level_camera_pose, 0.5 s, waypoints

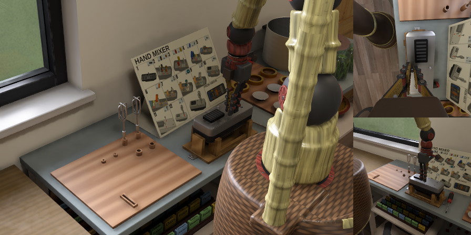R 224 879 1415, 0 100 0, -70 0 71, 8. Base. Camera 1038, 2 55 84, 100 -5 0
R556720604500600500430500571008 B500500500

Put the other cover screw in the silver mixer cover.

R556721604500600500430500571005
